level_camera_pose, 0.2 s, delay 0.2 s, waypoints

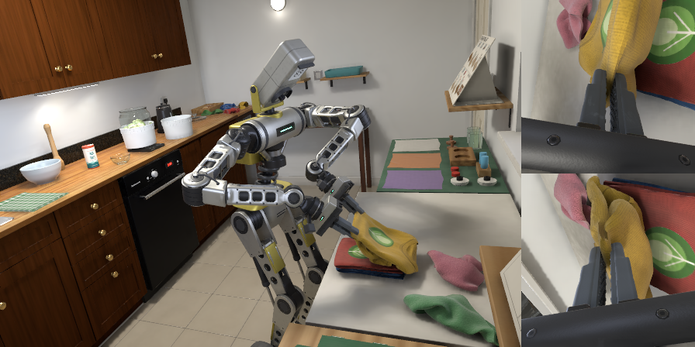R 198 562 1049, 78 62 -12, -59 78 20, 7. L 246 564 1184, 57 58 -58, -59 78 21, 6. Base. Camera 1501, -4 31 95, 99 14 0
R549641512578562488441578520007 L562641546557558442441578521006 B500500500

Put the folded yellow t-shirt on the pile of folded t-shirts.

R544646513581557487445582519007 L558646547559556442444580520006
